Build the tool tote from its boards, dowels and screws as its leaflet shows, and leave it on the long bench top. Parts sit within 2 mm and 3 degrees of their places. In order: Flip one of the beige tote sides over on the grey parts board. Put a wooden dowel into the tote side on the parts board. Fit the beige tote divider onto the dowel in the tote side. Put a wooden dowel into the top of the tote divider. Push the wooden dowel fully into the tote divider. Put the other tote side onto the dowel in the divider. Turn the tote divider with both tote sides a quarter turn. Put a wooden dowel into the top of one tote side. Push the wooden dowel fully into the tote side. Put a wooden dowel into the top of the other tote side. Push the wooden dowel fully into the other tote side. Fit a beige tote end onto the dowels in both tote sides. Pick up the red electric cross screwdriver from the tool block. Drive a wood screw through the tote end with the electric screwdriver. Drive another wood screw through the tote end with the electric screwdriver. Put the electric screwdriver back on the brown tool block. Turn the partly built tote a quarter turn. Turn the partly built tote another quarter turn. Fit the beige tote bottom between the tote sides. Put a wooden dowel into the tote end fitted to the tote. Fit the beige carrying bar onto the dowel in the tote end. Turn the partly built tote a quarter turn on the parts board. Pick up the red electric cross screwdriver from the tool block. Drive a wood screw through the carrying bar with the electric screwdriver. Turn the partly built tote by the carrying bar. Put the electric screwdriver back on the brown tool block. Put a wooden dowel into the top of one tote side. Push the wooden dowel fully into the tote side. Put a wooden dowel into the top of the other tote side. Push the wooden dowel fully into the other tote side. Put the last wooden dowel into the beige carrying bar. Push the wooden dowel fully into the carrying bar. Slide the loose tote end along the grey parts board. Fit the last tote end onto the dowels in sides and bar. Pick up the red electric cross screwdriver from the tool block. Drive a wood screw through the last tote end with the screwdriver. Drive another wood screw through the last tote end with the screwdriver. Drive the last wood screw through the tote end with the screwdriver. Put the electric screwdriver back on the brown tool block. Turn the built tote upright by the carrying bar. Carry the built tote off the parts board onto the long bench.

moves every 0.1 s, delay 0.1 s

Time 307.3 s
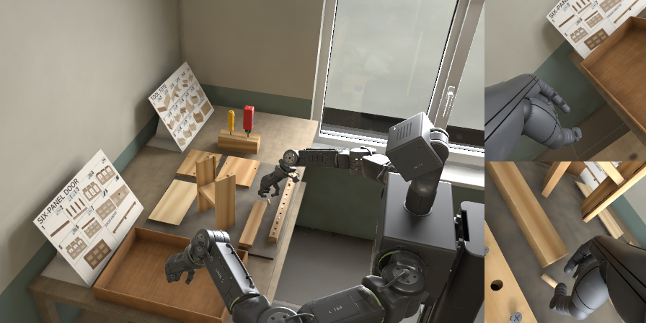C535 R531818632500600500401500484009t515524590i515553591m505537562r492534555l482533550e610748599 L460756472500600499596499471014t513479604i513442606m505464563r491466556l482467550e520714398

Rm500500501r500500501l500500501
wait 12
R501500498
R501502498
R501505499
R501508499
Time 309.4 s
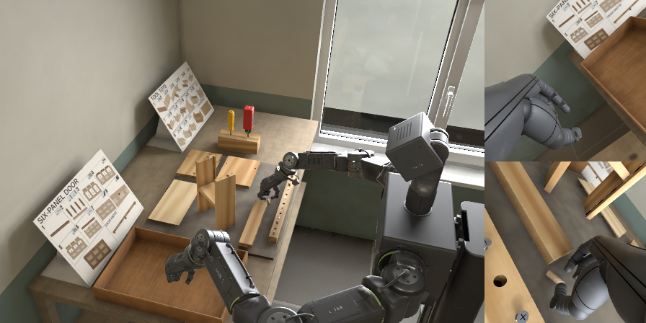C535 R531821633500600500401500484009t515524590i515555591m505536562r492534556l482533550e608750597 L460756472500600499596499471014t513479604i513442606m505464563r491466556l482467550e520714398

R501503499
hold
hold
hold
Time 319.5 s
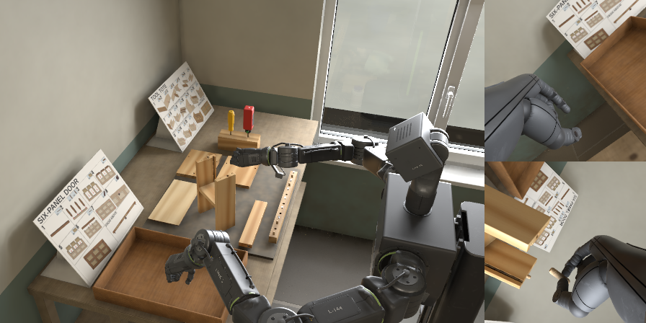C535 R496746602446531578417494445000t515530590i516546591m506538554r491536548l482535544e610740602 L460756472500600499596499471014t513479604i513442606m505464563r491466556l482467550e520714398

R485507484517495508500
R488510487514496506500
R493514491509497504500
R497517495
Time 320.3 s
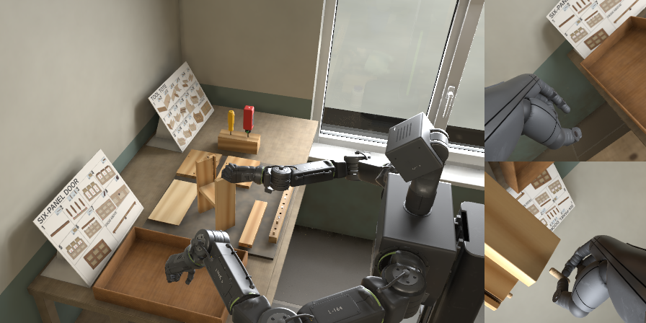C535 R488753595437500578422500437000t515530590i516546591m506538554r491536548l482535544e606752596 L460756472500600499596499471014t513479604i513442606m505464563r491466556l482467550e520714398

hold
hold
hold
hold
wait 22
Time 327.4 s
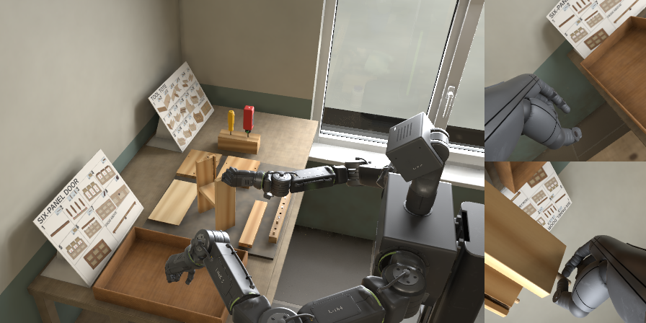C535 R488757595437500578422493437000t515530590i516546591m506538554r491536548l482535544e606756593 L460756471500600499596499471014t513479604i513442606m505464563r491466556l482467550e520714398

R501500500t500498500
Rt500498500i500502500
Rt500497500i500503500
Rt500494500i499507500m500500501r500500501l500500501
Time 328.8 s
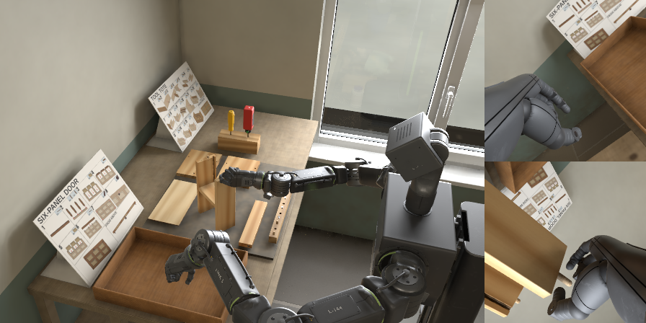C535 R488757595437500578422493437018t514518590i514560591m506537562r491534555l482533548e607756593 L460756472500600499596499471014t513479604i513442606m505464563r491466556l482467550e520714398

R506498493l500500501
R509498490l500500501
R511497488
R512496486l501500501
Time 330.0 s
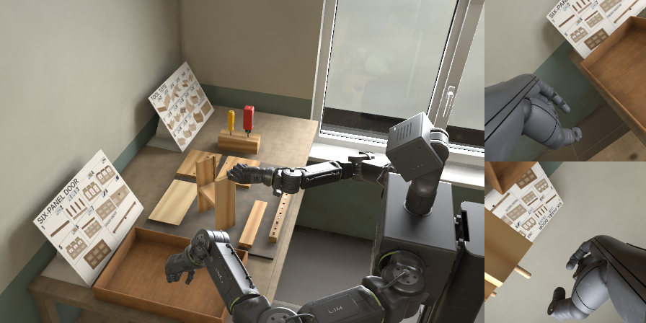C535 R496745586437500578422493437018t514518590i514561591m506537562r491534555l482533550e609751597 L460756472500600499596499471014t513479604i513442606m505464563r491466556l482467550e520714398

R502487499
hold
hold
R501499499
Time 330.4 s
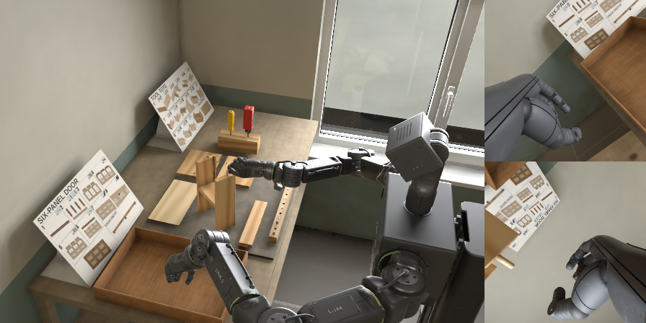C535 R496740585437500578422493437018t514518590i514561591m506537562r491534555l482533550e608749598 L460756472500600499596499471014t513479604i513442606m505464563r491466556l482467550e520714398

hold
hold
hold
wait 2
R501498500 L501498499
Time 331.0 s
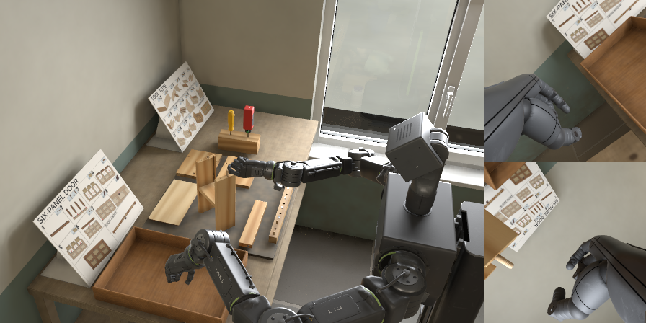C535 R496740585437500578422493437018t514518590i514561591m506537562r491534555l482533550e608749598 L460756472500600499596499471014t513479604i513442606m505464563r491466556l482467550e520714398

R501494500e499492501 L501494499e499495501
R501486500e499485501 L501486499e499487501
R502478499e499477501 L501478500e499479502
R502471499e498474500 L502471500e499475502
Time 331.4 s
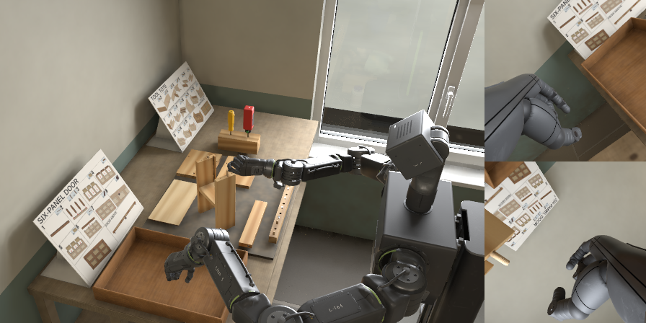C535 R496737585437500578422493437018t514518590i514561591m506537562r491534555l482533550e608747598 L460753471500600499596499471014t513479604i513442606m505464563r491466556l482467550e520713398

R502468499e498472500 L502468500e499473502
R501468500e498472500 L502468499e499472502
R501471500e498473500 L501471499e499473501
R501473499e498474500 L501473499e499474501
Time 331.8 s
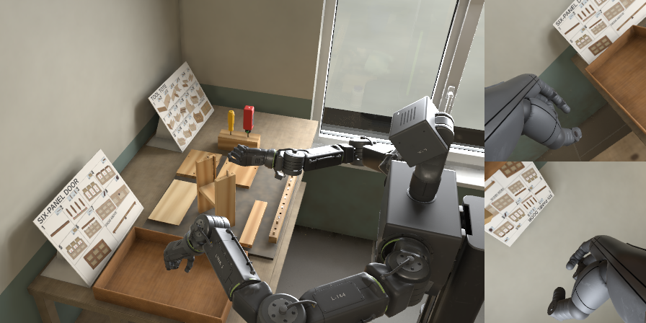C535 R496727585437500578422493437018t514518590i514561591m506537562r491534555l482533550e608737599 L460742472500600499596499471014t513479604i513442606m505464563r491466556l482467550e520704398

R501474499e499475499 L501474499e499475502
R501473499e499474499 L501473499e499474502
R501472499e499473499 L501472499e499473502
R501471499e499472499 L501471500e499472502
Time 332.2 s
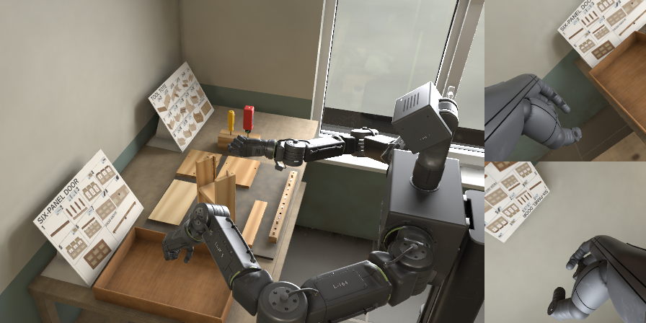C535 R496718585437500578422493437018t514518590i514561591m506537562r491534555l482533550e608728599 L460733471500600499596499471014t513479604i513442606m505464563r491466556l482467550e520694398

R501472499e499473499 L501472500e499472502
R501476500e500475499 L501477500e499474502
R501484500e500482499 L501484499e499481501
Re500491499
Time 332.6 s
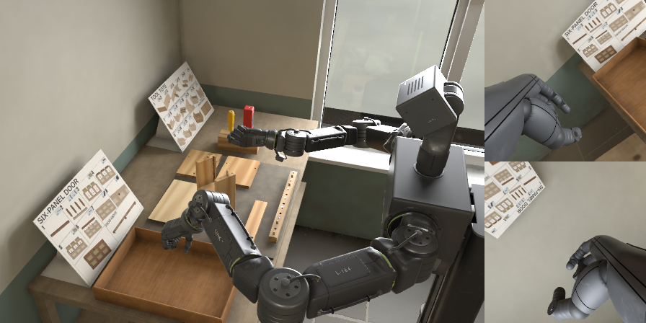C535 R496709585437500578422493437018t514518590i514561591m506537562r491534555l482533550e608718598 L460725472500600499596500471014t513479604i513442606m505464563r491466556l482467550e520685398

hold
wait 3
R502498499i500501501
Rt500496505i499505507
Rt500487512i498515512
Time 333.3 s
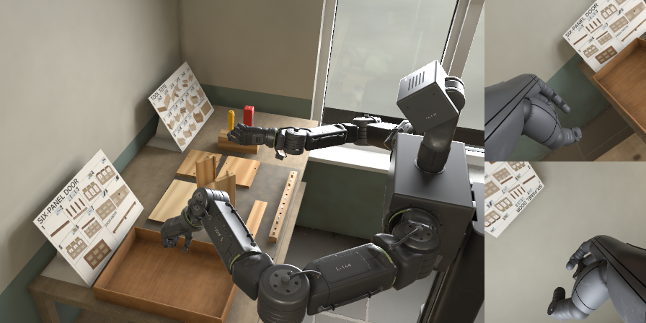C535 R496708585437500578422493437018t514518590i514561592m506537562r491534555l482533550e608716598 L460723471500600499596499471014t513479604i513442606m505464563r491466556l482467550e520682398

Rt500478513i499523511
Rt500477507i500520505
Rt499485501i501512499
Rt499492499
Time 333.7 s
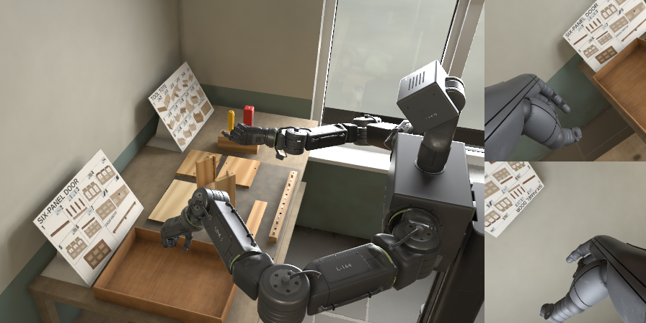C535 R496708585437500578422493437046t514501604i512582605m506537562r491534555l482533550e608716598 L460723471500600499596499471014t513479604i513442606m505464563r491466556l482467550e520682398

hold
hold
Ri500503499
hold
hold
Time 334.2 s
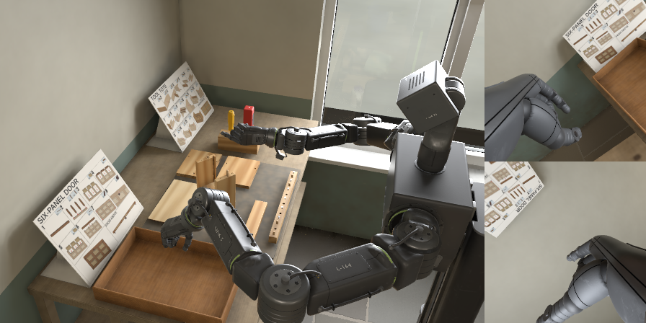C535 R496707585437500578422493437060t513489603i513586605m506537562r491534555l482533550e608716598 L460723471500600499596499471014t513479604i513442606m505464563r491466556l482467550e520682398

hold
R501501500498500499500t500505501i500494501
R501503501495501497500t500511501i500488501
R501507502491502495500t500513501i500488501
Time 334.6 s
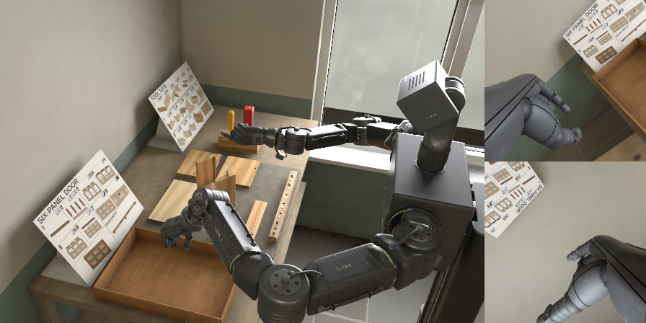C535 R496708585437502578422493437055t513492604i513583606m506537562r491534555l482533550e608716598 L460723471500600499596499471014t513479604i513442606m505464563r491466556l482467550e520682398

R500510502487503493500t500513500i500492499
R500512503483503491500t500512500i500492499
R499514504481504490500t500513500i500490500
R500515504480504489500t500512500i500488500
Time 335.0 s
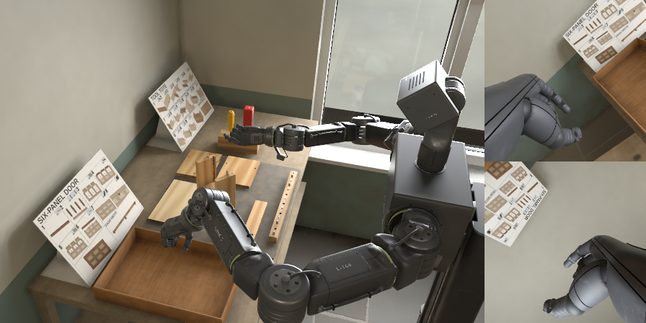C535 R496712587441519578420490441032t513509605i513570605m506537562r491534555l482533550e607715598 L460723471500600499596499471014t513479604i513442606m505464563r491466556l482467550e520682398

R499516504479505489500t500510500i500489500
R500515504479505489500i500494500
R499516505479505489500t500502500i500497500
R499515505479504489500i500497499
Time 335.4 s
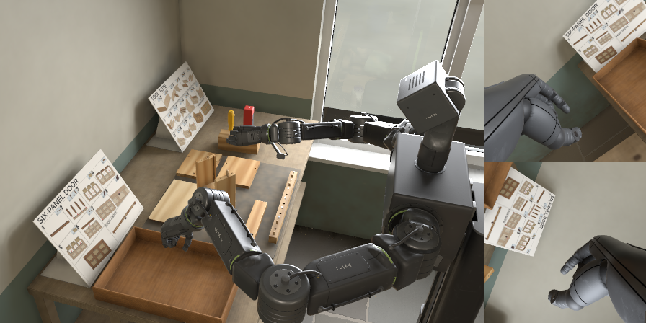C535 R495719588449545573415487449016t513520605i513559606m506537562r491534555l482533550e604714598 L460723471500600499596499471014t513479604i513442606m505464563r491466556l482467550e520682398

R499516505479504488500t500505498i501492498m500500498r500500498l500500499
R499516505480504489500t500501500i499500500m499500500r500499500l500500501
R499516505480504489500t499500500i499502501l500500501
R499516506480504489500m500500501r500500501
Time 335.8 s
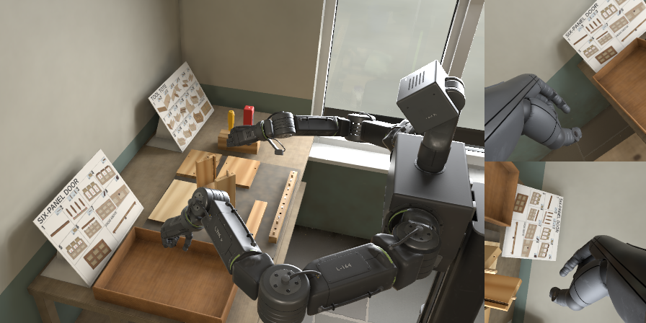C535 R495726590460568561411487457012t513522604i513555605m505537561r491534555l482533550e602713598 L460723471500600499596499471014t513479604i513442606m505464563r491466556l482467550e520682398

R499516506479504489500
R499517506479505489500
R499517506479505489500
R499517506480505489500
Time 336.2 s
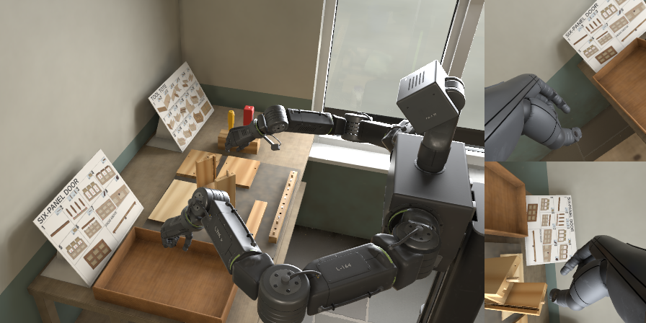C535 R494732592473586544407489465014t512521604i512557606m505537562r491534556l482533551e599712597 L460723471500600499596499471014t513479604i513442606m505464563r491466556l482467550e520682398

R499517506480504489500
R499517506480504489500
R499517506480504489500
R499517506481504490500
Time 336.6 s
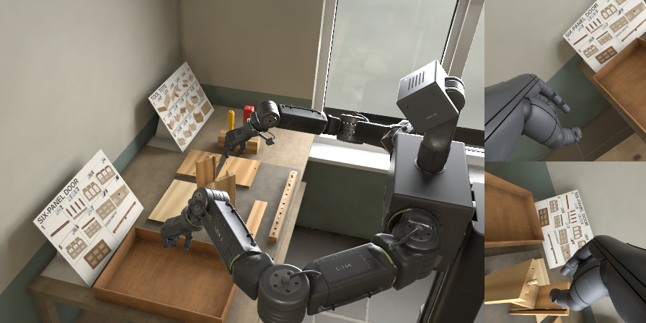C535 R494739593487597522404494472014t512521604i512557606m505537562r491534556l482533551e595713596 L460723471500600499596500471014t513479604i513442606m505464563r491466556l482467550e520682398

R499516505483504491500
R500512504487503493500
R500507502490502495500
R501503501
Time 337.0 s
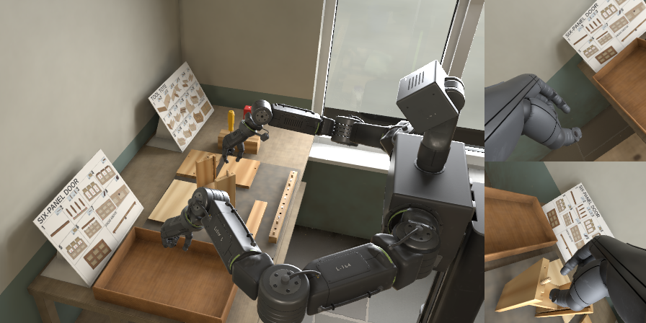C535 R494744594498600503403499476014t512521604i512557606m505537562r491534556l482533551e590713594 L460723472500600499596499471014t513479604i513442606m505464563r491466556l482467550e520682398

R501501500
hold
hold
hold
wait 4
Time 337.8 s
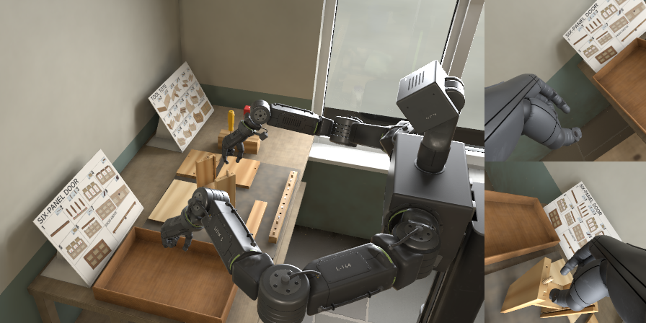C535 R494745595500600500403500477014t512521604i512557606m505537562r491534556l482533551e589713593 L460723471500600499596499471014t513479604i513442606m505464563r491466556l482467550e520682398

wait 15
R501502499
R502505499
R502509499500501499500
R502511499
R501511499
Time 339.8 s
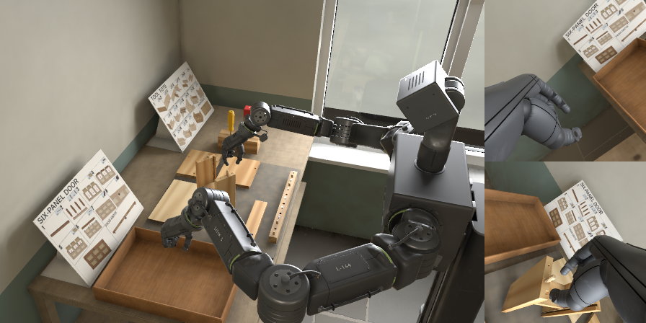C535 R494747595500600500403500477014t512521604i512557606m505537562r491534556l482533551e589714593 L460723471500600499596499471014t513479604i513442606m505464563r491466556l482467550e520682398

R501509499501500500500
R501505500
R502502500
hold
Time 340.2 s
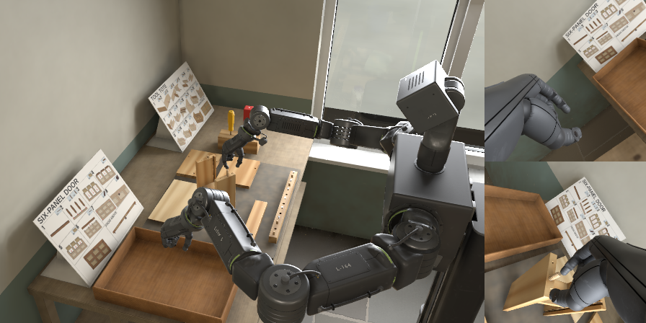C535 R494750595500600501403501478014t512521604i512557606m505537562r491534556l482533551e589715592 L460723471500600499596499471014t513479604i513442606m505464563r491466556l482467550e520682398

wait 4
R501499499
hold
hold
hold
R501500499
R501501499
R501503499
R502504499
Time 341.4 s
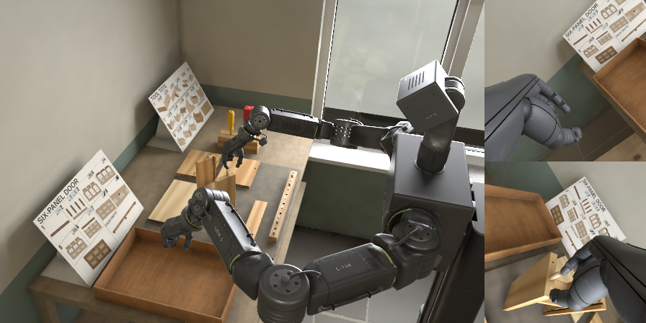C535 R494751595500600501403501478014t512521604i512557606m505537562r491534556l482533551e589715592 L460723471500600499596499471014t513479604i513442606m505464563r491466556l482467550e520682398

R502505499
R502505499
R501507500
R501508500
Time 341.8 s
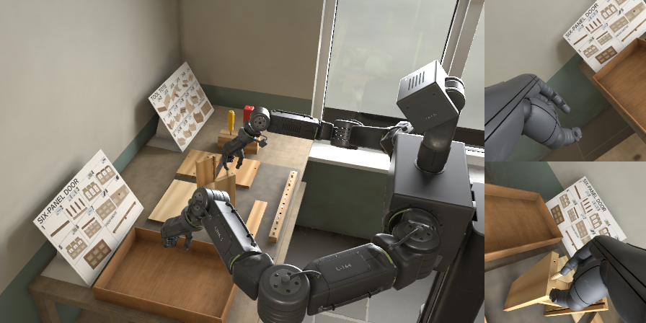C535 R494752595500600501403500478014t512521604i512558606m505537562r491534556l482533551e590716592 L460723471500600499596500471014t513479604i513442606m505464563r491466556l482467550e520682398

R501509500i501500499
R502509500
R502510500i501501500
R502510499
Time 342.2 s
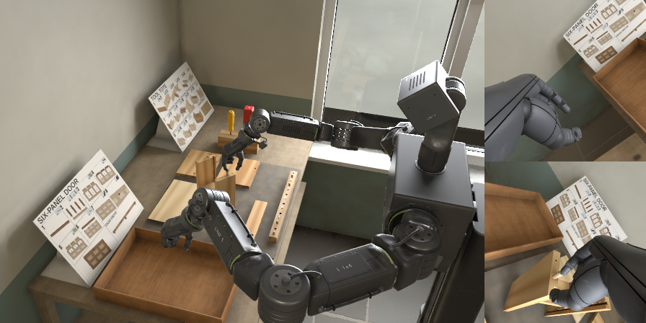C535 R494754595500600501403500478014t512521604i513557604m505537562r491534556l482533551e590717592 L460723471500600499596500471014t513479604i513442606m505464563r491466556l482467550e520682398

R502511499
R502512499
R502513500500500499500i500500501
R502514500
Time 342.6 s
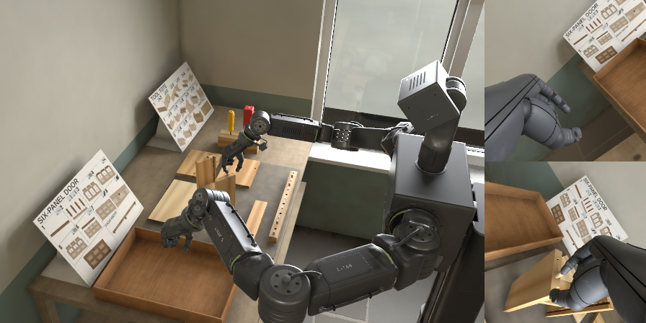C535 R494755594499600501403499478014t512521604i513558605m505537562r491534556l482533551e590717591 L460723471500600499596500471014t513479604i513442606m505464563r491466556l482467550e520682398

R502514500
R502515500
R502516500500499498500
R503518501i500501502
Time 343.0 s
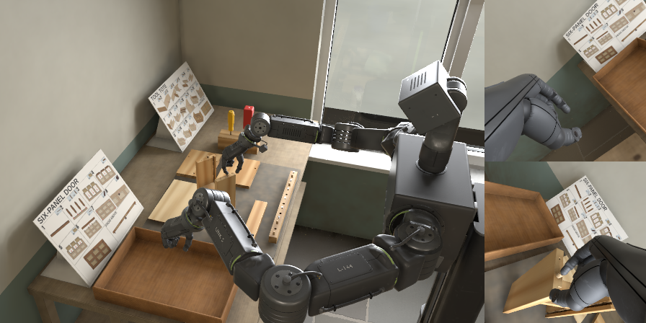C535 R493756594498600500403498478014t512521604i513557605m505537562r491534556l482533551e590718591 L460723471500600499596500471014t513479604i513442606m505464563r491466556l482467550e520682398

R503519501i500502502
R500501502500500500500
Ri500503502
Ri500504502
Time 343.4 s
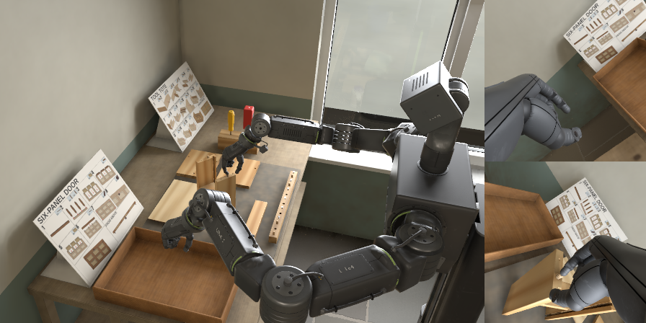C535 R493756594497600500403497477013t512521604i513556605m505537562r491534556l482533551e590718591 L461723470500600500596500471014t513479604i513442606m505464563r491466556l482467550e520682398

hold
Ri499506501
Ri499506501
Ri499506500
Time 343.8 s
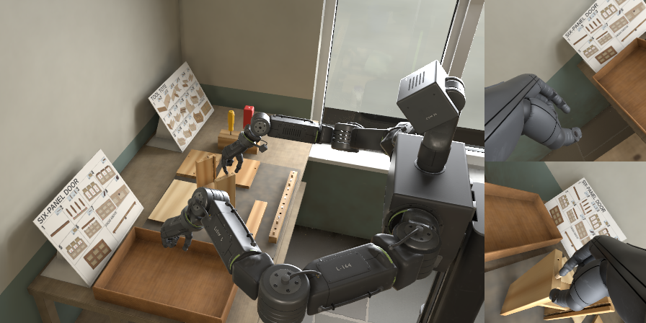C535 R493756595496600500403496477013t512521604i513556606m505537562r491534556l482533551e590718591 L460723471500600499596500471014t513479604i513442606m505464563r491466556l482467550e520682398

R500501500
R500497500
R500490499
R501482499
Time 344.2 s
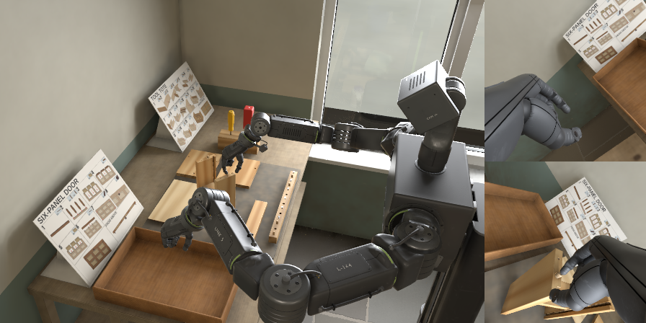C535 R493756595497600500403497477015t512521604i513560606m505537562r491534556l482533551e590718591 L460723471500600499596499471014t513479604i513442606m505464563r491466556l482467550e520682398

R502478499i500498499
R502479499i500497499
R502485499
hold
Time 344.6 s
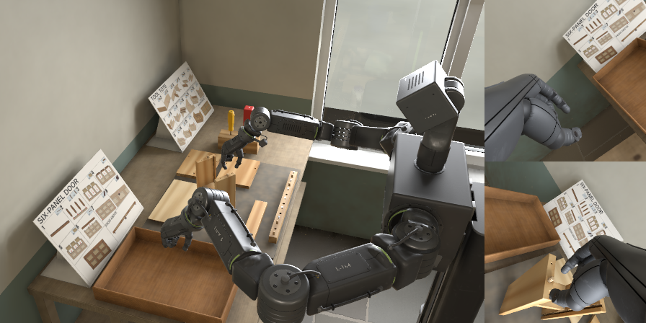C535 R493751595497600500403497477015t512521604i513560605m505537562r491534556l482533551e590716592 L460723471500600499596499471014t513479604i513442606m505464563r491466556l482467550e520682398

Ri500499500
hold
R501499499
hold
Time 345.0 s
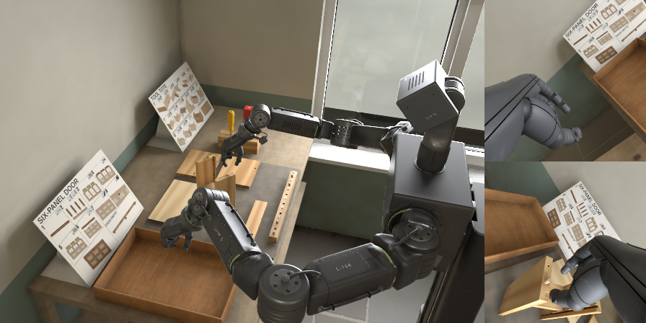C535 R493748595497600500403497477014t512521604i513558605m505537562r491534556l482533551e590715592 L460723472500600499596499471014t513479604i513442606m505464563r491466556l482467550e520682398

hold
hold
hold
R502500499
hold
